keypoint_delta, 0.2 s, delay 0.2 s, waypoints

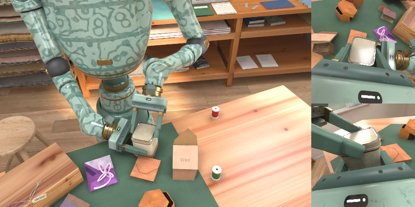R -68 688 569, 94 17 -30, -30 1 -95, 76. L -74 636 573, -22 66 -72, -96 0 30, 71. Camera 727, -4 67 75, 100 6 0

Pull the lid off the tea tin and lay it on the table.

R499500497496502495505502513 L498480501514501495496500503
